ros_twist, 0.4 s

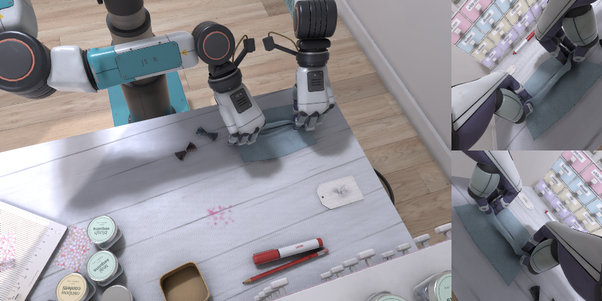R 473 182 765, 1 0 -100, 94 34 1, 0, tips 16 40 122, 22 53 120, 4 50 123, -13 48 119, -28 50 106. L 468 311 764, 0 0 -100, -99 15 0, 0, tips 16 -45 119, 21 -59 122, 4 -56 121, -12 -54 120, -28 -56 107. Camera 823 -4 1405, -45 18 -88, 30 95 5

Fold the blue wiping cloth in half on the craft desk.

right_twist: {linear: {x: 0.029, y: -0.001, z: 0.097}, angular: {x: 0.13, y: -0.41, z: -0.20}}
right_gripper: {position: 0.000}
right_thumb: {thumb_x: 0.000, thumb_y: 0.000, thumb_z: 0.000}
right_index: {index_x: 0.000, index_y: 0.000, index_z: 0.000}
right_middle: {middle_x: 0.000, middle_y: 0.000, middle_z: 0.000}
right_ring: {ring_x: 0.000, ring_y: 0.000, ring_z: 0.000}
right_little: {little_x: 0.000, little_y: 0.000, little_z: 0.000}
left_twist: {linear: {x: 0.029, y: 0.003, z: 0.097}, angular: {x: -0.07, y: -0.41, z: -0.10}}
left_gripper: {position: 0.000}
left_thumb: {thumb_x: 0.000, thumb_y: 0.000, thumb_z: 0.000}
left_index: {index_x: 0.000, index_y: 0.000, index_z: 0.000}
left_middle: {middle_x: 0.000, middle_y: 0.000, middle_z: 0.000}
left_ring: {ring_x: 0.000, ring_y: 0.000, ring_z: 0.000}
left_little: {little_x: 0.000, little_y: 0.000, little_z: 0.000}
